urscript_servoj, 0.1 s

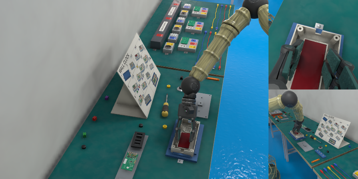R joints 116 38 43 121 -45 -30 120, 565 -33 56, -19 55 -81, 97 21 -8, 48. Torso joints 615. Base. Camera 227 1042 1105, 40 -71 -58, -87 -49 0
servoj([2.0236, 0.6652, 0.7428, 2.1161, -0.7844, -0.5313, 2.1023])
rq_move(146)
set_torso([0.615])
set_base([0.000, 0.000, 0.0000])

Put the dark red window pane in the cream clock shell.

servoj([2.0425, 0.6638, 0.7157, 2.1439, -0.8371, -0.4628, 2.1143])
rq_move(167)
set_torso([0.616])
set_base([0.000, 0.000, -0.0001])
